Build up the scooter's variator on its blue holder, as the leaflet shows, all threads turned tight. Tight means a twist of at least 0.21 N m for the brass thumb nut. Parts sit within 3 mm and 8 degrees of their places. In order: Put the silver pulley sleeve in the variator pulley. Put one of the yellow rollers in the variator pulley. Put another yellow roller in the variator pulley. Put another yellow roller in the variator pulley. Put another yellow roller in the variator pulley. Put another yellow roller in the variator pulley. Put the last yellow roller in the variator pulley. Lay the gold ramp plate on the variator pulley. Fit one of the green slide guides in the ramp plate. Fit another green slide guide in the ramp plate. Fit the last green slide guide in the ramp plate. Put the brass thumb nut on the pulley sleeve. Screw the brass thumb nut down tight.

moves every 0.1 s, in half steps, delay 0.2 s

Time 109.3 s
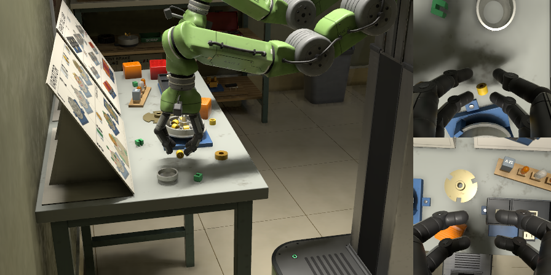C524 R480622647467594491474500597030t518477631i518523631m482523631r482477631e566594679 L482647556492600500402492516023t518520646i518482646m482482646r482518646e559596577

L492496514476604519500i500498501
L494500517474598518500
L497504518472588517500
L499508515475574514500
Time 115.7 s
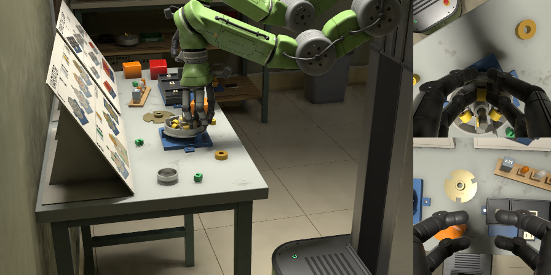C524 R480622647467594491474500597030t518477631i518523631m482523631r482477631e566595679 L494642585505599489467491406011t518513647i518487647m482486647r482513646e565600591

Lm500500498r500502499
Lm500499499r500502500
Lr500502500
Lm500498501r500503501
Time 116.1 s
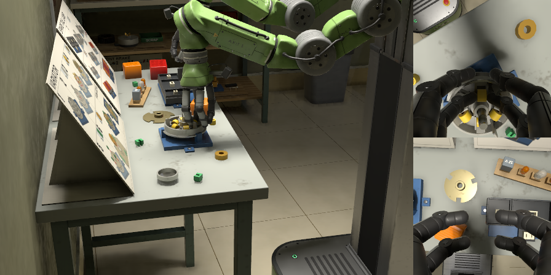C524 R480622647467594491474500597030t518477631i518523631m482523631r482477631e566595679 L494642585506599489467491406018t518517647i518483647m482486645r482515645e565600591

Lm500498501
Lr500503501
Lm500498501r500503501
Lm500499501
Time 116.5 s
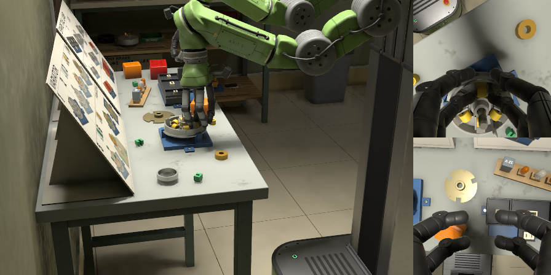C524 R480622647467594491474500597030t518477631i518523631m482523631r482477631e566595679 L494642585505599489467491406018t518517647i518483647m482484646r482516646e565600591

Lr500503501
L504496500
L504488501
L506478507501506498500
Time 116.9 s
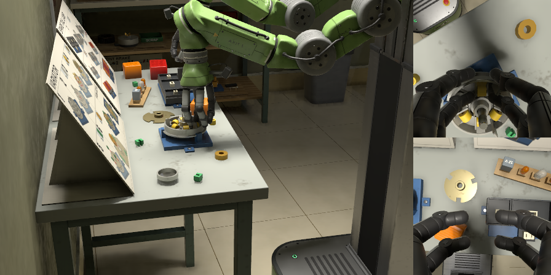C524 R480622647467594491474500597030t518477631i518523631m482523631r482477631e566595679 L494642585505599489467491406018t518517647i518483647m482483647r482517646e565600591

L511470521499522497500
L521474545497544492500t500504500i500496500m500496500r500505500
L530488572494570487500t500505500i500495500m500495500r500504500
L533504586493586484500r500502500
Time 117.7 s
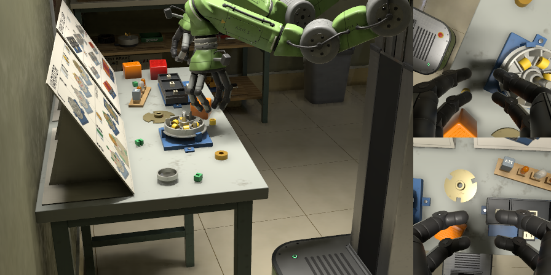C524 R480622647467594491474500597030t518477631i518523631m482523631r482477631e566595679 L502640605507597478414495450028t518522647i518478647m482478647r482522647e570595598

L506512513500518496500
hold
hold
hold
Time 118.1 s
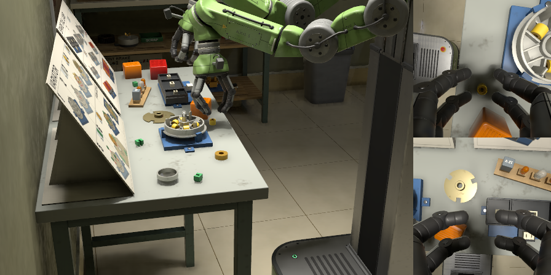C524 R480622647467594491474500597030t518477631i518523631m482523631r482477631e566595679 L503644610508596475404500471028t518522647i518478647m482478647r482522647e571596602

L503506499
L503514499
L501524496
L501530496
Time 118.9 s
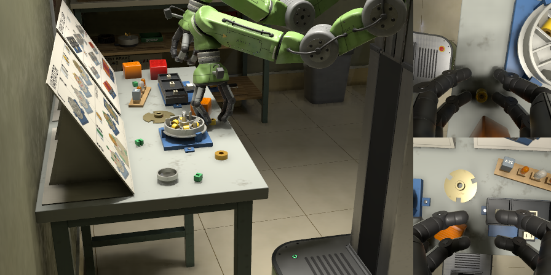C524 R480622647467594491474500597030t518477631i518523631m482523631r482477631e566595679 L503651610508597475404500471028t518522647i518478647m482478647r482522647e571599601

hold
Lt500497500i500503500m500503500r500497500
Lt500494500i500505500m500505500r500494500
Li500505500m500505500
Lt500495500i500505500m500505500r500495500
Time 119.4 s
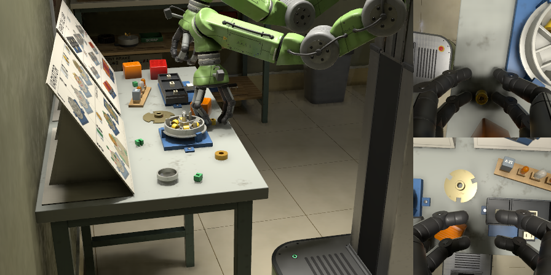C524 R480622647467594491474500597030t518477631i518523631m482523631r482477631e566595679 L503652610508597475404500471025t518521647i518479647m482479647r482521647e572600601

Lt500494498i500509497m500510497r500491497
Lt500498500i500502500m500502500r500498500
Lm500502500
Li500498501
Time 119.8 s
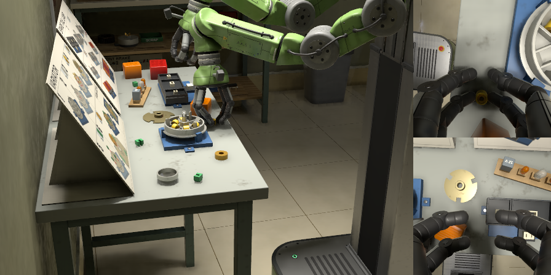C524 R480622647467594491474500597030t518477631i518523631m482523631r482477631e566595679 L503652610508597475404500471010t518513646i518487646m482485646r482515647e572600601

hold
L502490501r500498499
L502484501m500503499r500497499
L503486499
hold
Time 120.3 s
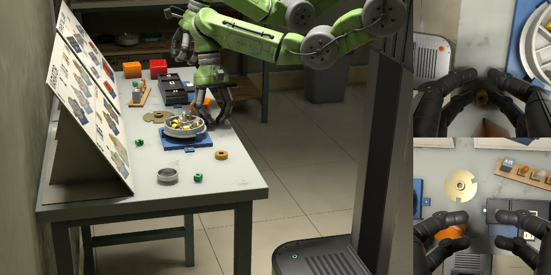C524 R480622647467594491474500597030t518477631i518523631m482523631r482477631e566595679 L503651610508597475404500471012t518514647i518486646m482484647r482516647e572600601

L503498499r500497499
Lm500504499
L502498501500502500500r500496499
L502496501500510504500
L503494499500522511500
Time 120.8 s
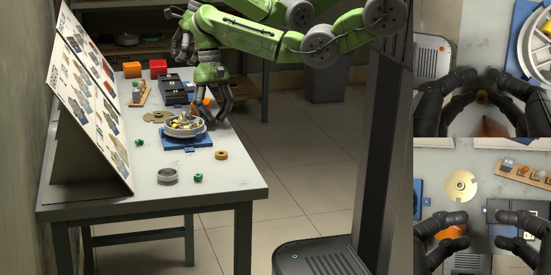C524 R480622647467594491474500597030t518477631i518523631m482523631r482477631e566595679 L503650609508597475404500471012t518514647i518486646m482485647r482516647e572599601

L503492499498542523500m500504499
L503492499496560533500r500495498
L503492499489574541500m500505498
L503492499481580544500
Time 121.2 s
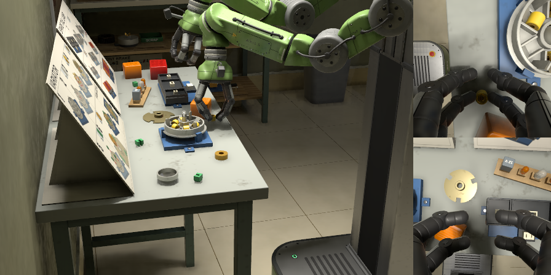C524 R480622647467594491474500597030t518477631i518523631m482523631r482477631e566595679 L503649609492596474401489492012t518514647i518486646m482485647r482515647e577602600

L506494502474580546500
L507494505469574546500
L507496505463568546500m500505498
L507498505456564547500r500495498
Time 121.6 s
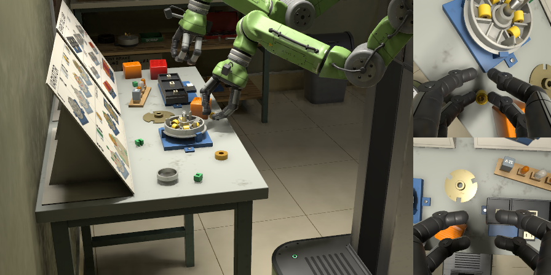C524 R480622647467594491474500597030t518477631i518523631m482523631r482477631e566595679 L502647610450584478419465547012t518514647i518486646m482485647r482515647e599609593

L508502507452560548500
L512506509446554550500m500506498r500494498
L512508507444548551500
L512510509442542551500
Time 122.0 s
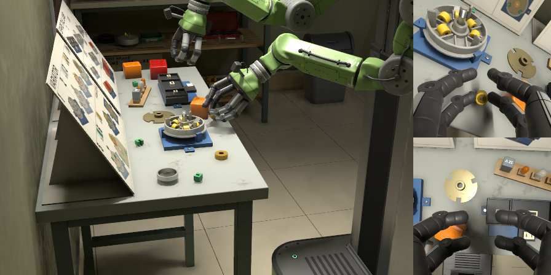C524 R480622647467594491474500597030t518477631i518523631m482523631r482477631e565595679 L502645611419556485461466586012t518514647i518486646m482485647r482515646e618611583

L512518509449532543500
L512524509462524532500
L510520506479514520500
L511514504
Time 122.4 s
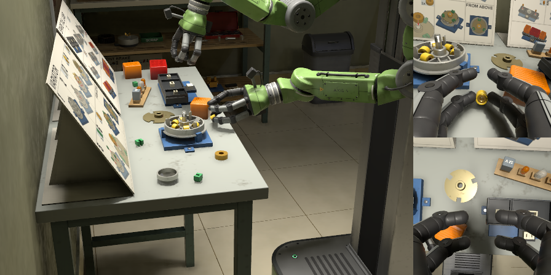C524 R480622647467594491474500597030t518477631i518523631m482523631r482477631e565595679 L504647613403523494493494600012t518514647i518486646m482485647r482515646e626612576

L510508502m500507498r500493499
L508504501
L504502500
Lr500493498
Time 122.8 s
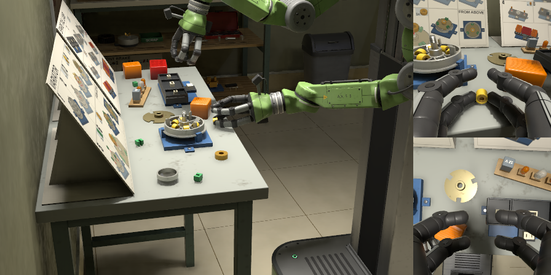C524 R480622647467594491474500597030t518477631i518523631m482523631r482477631e565595679 L506650614402517497497499600012t518514647i518486646m482485647r482515647e627612575

Lr500493497
hold
Lt500503500i500498500m500505498r500495497
Lt500507500i500493500m500499498r500501497
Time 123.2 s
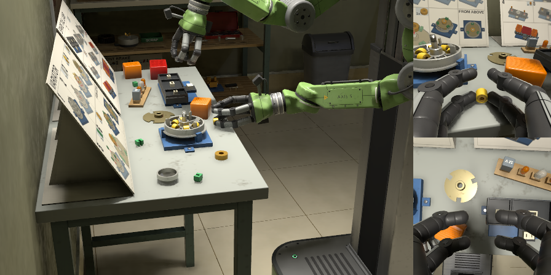C524 R480622647467594491474500597030t518477631i518523631m482523631r482477631e565595679 L506650613402517497497499600012t518514647i518486646m482485647r482515647e627612575

Lm500498499r500502498
Lm500497499r500502498
Li500498500m500497500r500503500
Lm500497501r500504501
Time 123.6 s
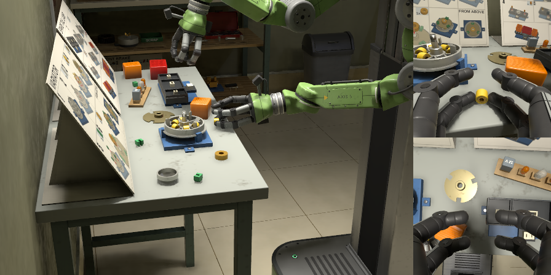C524 R480622647467594491474500597030t518477631i518523631m482523631r482477631e565595679 L506650613402517497497499600024t518520647i518480646m482483646r482516645e627612575

Lm500497501r500504502
hold
hold
L500488500499498491500
L498478499502498479500
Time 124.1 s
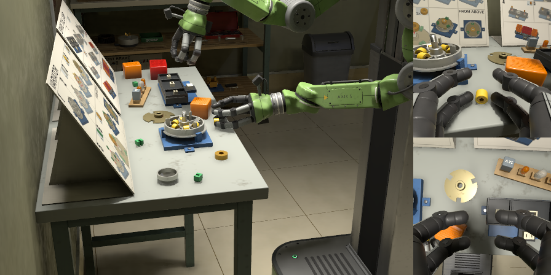C524 R480622647467594491474500597030t518477631i518523631m482523631r482477631e565595679 L506650613402517497497499600026t518521647i518479646m482480646r482521646e627612575

L494468498511492466500
L491464495524486455500i500501500r500499500
L491470496539474449500
L493482497549462446500
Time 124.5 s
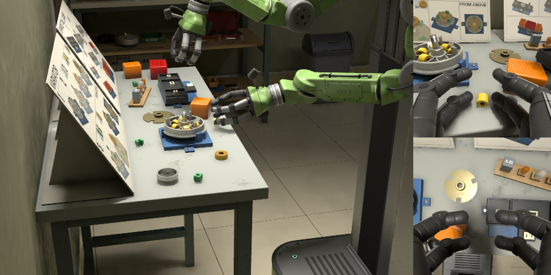C524 R480622647467594491474500597030t518477631i518523631m482523631r482477631e565595679 L505647613405530495494497600026t518521647i518479646m482480646r482521647e628611575

L494492498551450447500
L495496496550442448500
L496498494545434449500
L496500494539428449500
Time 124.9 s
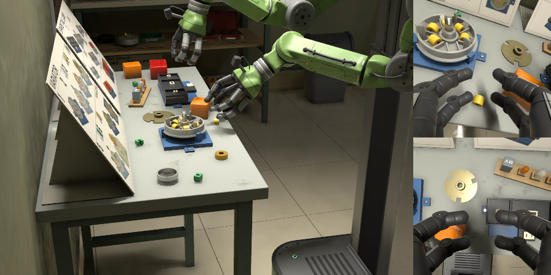C524 R480622647467594491474500597030t518477631i518523631m482523631r482477631e565595679 L504644611424564489465474590025t518521647i518480646m482480646r482520647e619609583

L498502495532422450500
L500504496524420454500
L500508496517422455500
L501510496509428459500
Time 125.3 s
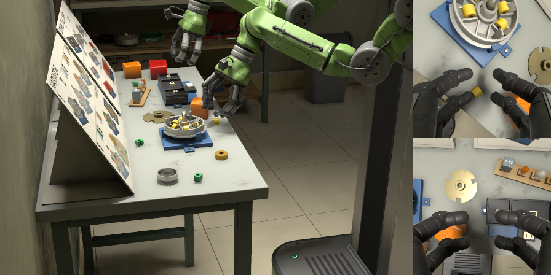C524 R480622647467594491474500597030t518477631i518523631m482523631r482477631e565595679 L504645610459590483419473553025t518521647i518480646m482479646r482520647e599607593

L501516496503446469500
L503522497501466481500
L503522497501482492500
L503516499t500497500i500502500m500502500r500497500
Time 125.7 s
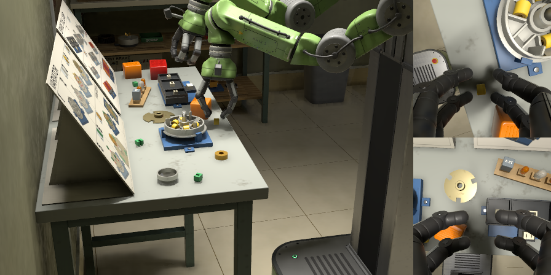C524 R480622647467594491474500597030t518477631i518523631m482523631r482477631e566595679 L505647610495598479400496507025t518521647i518480646m482479646r482520647e580601599

L503508499500500500500t500495500i500505500m500505500r500495500
L504504501t500495500
L502500501t500495500i500505500m500505500r500495500
Lt500497499i500503499m500503499r500497499
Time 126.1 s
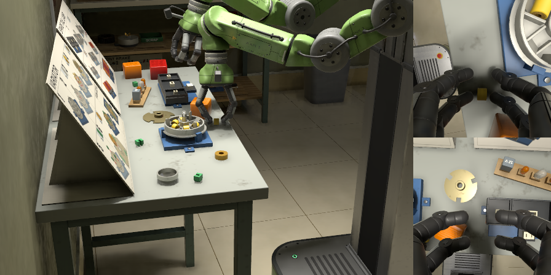C524 R480622647467594491474500597030t518477631i518523631m482523631r482477631e566595679 L505651609500598480400500499021t518518647i518482646m482481646r482518647e578601599

Lt500490496i500514495m500514495r500486495
Lt500498499i500503499m500503499r500497499
Lt500493497i500510496m500512495r500488495
L503496499t500490496i500514494m500520491r500480491
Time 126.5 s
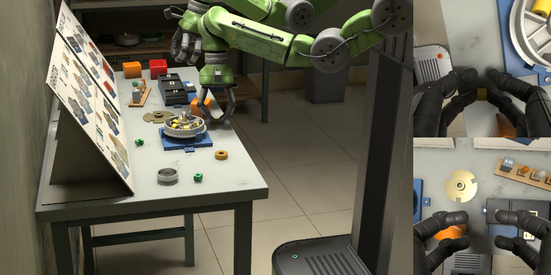C524 R480622647467594491474500597030t518477631i518523631m482523631r482477631e566595679 L505651610500598480400500499008t518512645i518488645m482486646r482513646e578601599

L502490501t500490496i500513494m500519492r500481491
L502484501t500506503i500492504m500500501r500501501
L502488501t500507503i500491504
L503494499m500500501r500501501
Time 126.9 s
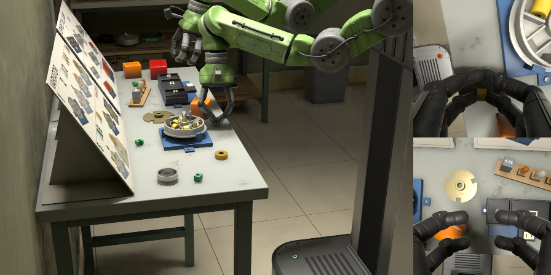C524 R480622647467594491474500597030t518477631i518523631m482523631r482477631e566595679 L505650609500598480400500499000t518507644i518495643m482488645r482512646e578601599

Lt500502501i500496501
Li500499500
hold
L501496498500496500500m500502500r500498500
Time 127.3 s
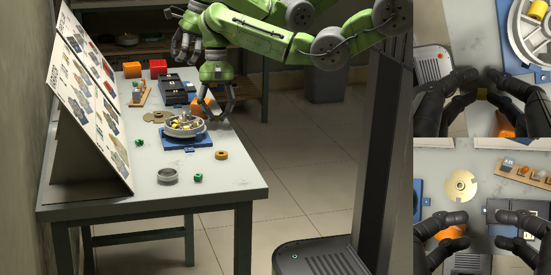C524 R480622647467594491474500597030t518477631i518523631m482523631r482477631e566595679 L505649610500598480400500499010t518513647i518487647m482486647r482514647e577600599

L501492496501486503500
L499484491506468507500
L498478484510440512500m500502499
L496472477516414515500r500498499
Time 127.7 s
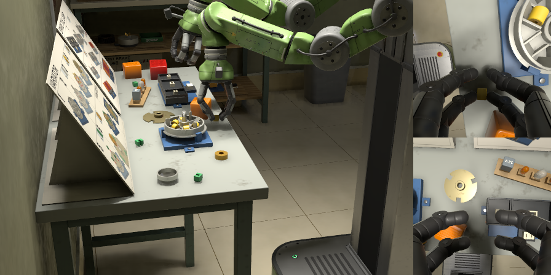C524 R480622647467594491474500597030t518477631i518523631m482523631r482477631e566595679 L505648609500598480400499492010t518513647i518487646m482486648r482514647e577600599

L493468474518396515500m500503499r500497499
L489468472519390512500
L486470475521390508500m500503499r500497499e485498483
L485472477521392506500e486490482
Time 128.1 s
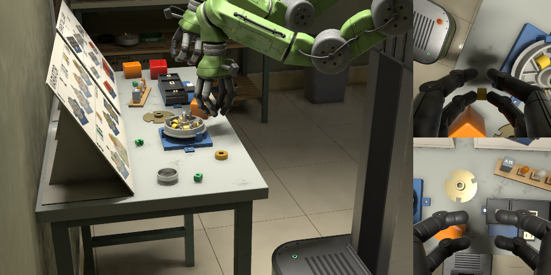C524 R480622647467594491474500597030t518477631i518523631m482523631r482477631e566595679 L503642605499600491424494435010t518513647i518487646m482486647r482514647e577601596

Re500500500 L480472479521394502500r500497498e485482483
L476474478520394497500m500503498
L473480477522390493500
L471488476521394491500r500497499
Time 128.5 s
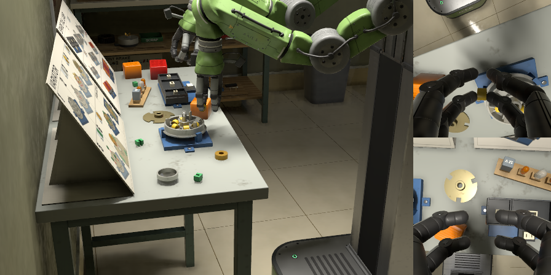C524 R480622647467594491474500597030t518477631i518523631m482523631r482477631e566595679 L499637601498600505491505401010t518513647i518487646m482486647r482514647e574600593

L473504481518412492500
L482518487514438492500r500496499
L492522493508466497500m500503499
L499516497503486499500
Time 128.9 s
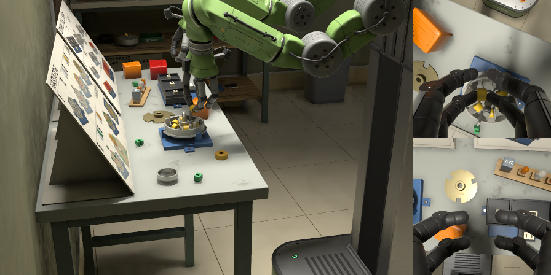C524 R480622647467594491474500597030t518477631i518523631m482523631r482477631e566595679 L493636597496598517556516419010t518513647i518487646m482487646r482514646e568601589

L502508501
hold
Lr500496499
hold
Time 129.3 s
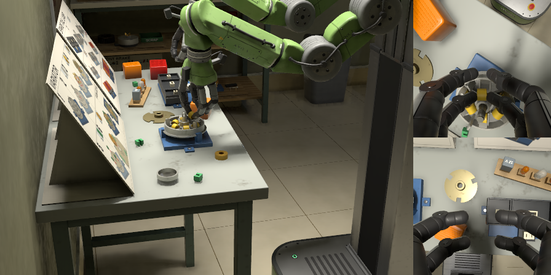C524 R480622647467594491474500597030t518477631i518523631m482523631r482477631e566595679 L492639596496598519564517426010t518513647i518487646m482487646r482514647e568603588

Re496508499 L503500499m500504499e496510499
L503504499e498512499
L501510496e501508498
L504510495m500504499
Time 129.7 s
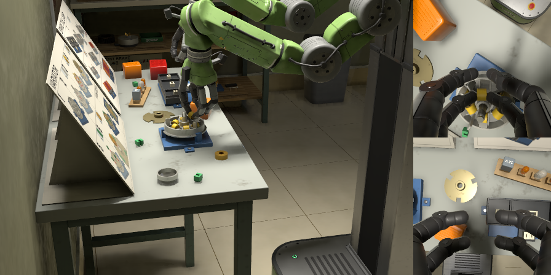C524 R480622647467594491474500597030t518477631i518523631m482523631r482477631e566595679 L492639596496598519564517425010t518513647i518487646m482486646r482513647e568604588

L507510494r500495499
L506506496
L502502501498500499500
L498504506487500489500m500505499
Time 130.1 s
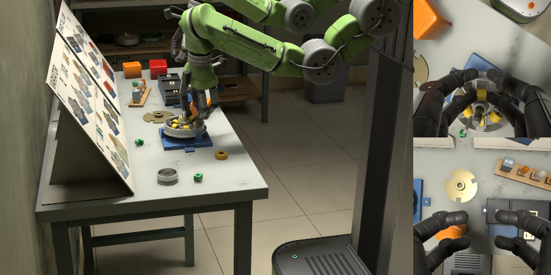C524 R480622647467594491474500597030t518477631i518523631m482523631r482477631e565596679 L493641595496598519564517425010t518513647i518487646m482486647r482513647e568605588

L495502509480500484500
L497502507485500488500r500497498
hold
hold
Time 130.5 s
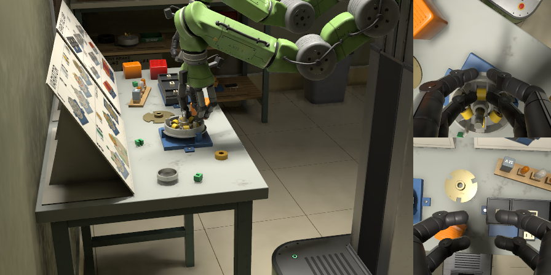C524 R480622647467594491474500597030t518477631i518523631m482523631r482477631e565596679 L492642596503599510565506424010t518513647i518487646m482486647r482513647e565603590

hold
Lm500505498
hold
L502498501
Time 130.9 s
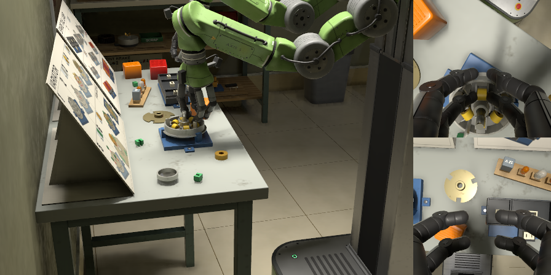C524 R480622647467594491474500597030t518477631i518523631m482523631r482477631e565596679 L492642596504600509565505424010t518513647i518487646m482487647r482513646e564602590

Lt500504500i500496500m500500498r500500499
Lm500499498
Lr500501499
Lm500498500r500501499
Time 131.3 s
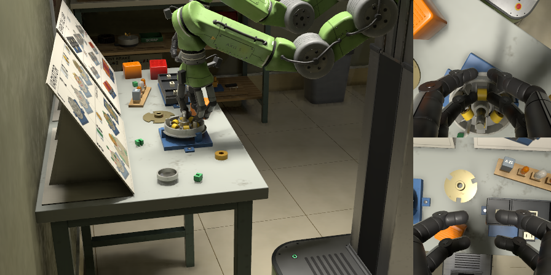C524 R480622647467594491474500597030t518477631i518523631m482523631r482477631e565596679 L492642596504600509565505424013t518515647i518485646m482487646r482514646e564602590

Lt500501500
Lm500498501r500501500
Lm500497501r500502501
hold
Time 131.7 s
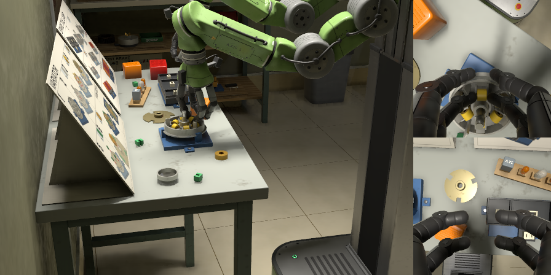C524 R480622647467594491474500597030t518477631i518523631m482523631r482477631e565596679 L492642596504600509565505424018t518517647i518483647m482485645r482515645e564602590

Lm500497501
Lm500497501r500502501
Lm500497501
R501500498 L502496501m500497501r500502501
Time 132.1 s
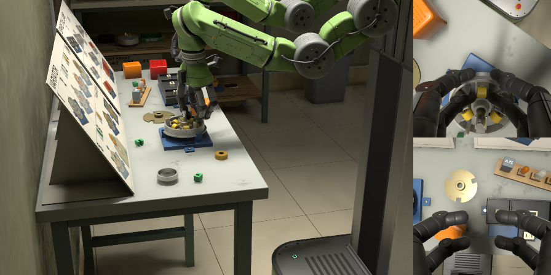C524 R480622647467594491474500597030t518477631i518523631m482523631r482477631e565596679 L492642596503600509565505424018t518517647i518483647m482484646r482516646e564602590

R493508491501504498500 L503488499m500497501
R481520482500508494500 L503478497499506502500m500497501r500502501
R464536467501514487500 L506468485499526504500
R451552454500520483500 L509464471497548507500t500503500i500496500m500495500r500503500
